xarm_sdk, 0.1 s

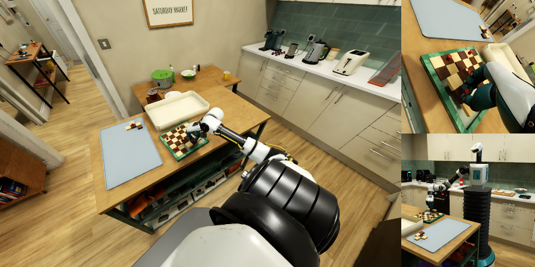R 441 -384 74, 4 -1 -100, 90 44 3, 4, tips 15 36 124, 24 56 125, 6 54 126, -10 43 55, -22 42 51. Base. Head -44 47. Camera 47 -62 668, 49 -47 -73, -70 -72 0
arm.set_servo_cartesian([440.7, -384.1, 73.6, 178.4, 1.5, 116.2])
arm.set_gripper_position(33)
arm.move_thumb(14.8, 35.9, 123.9)
arm.move_index(23.7, 55.5, 125.0)
arm.move_middle(6.2, 53.7, 125.6)
arm.move_ring(-9.9, 43.2, 55.5)
arm.move_little(-21.9, 41.9, 50.5)
base.move(0.0, 0.0, 0.0)
head.move(-44.1, 46.9)

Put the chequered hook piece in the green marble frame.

arm.set_servo_cartesian([440.1, -384.2, 62.2, 178.7, 1.1, 116.4])
arm.set_gripper_position(0)
arm.move_thumb(14.8, 46.9, 120.2)
arm.move_index(22.2, 49.5, 122.9)
arm.move_middle(5.9, 47.9, 122.8)
arm.move_ring(-10.1, 42.5, 55.9)
arm.move_little(-21.6, 41.9, 50.5)
base.move(0.0, -0.2, 0.0)
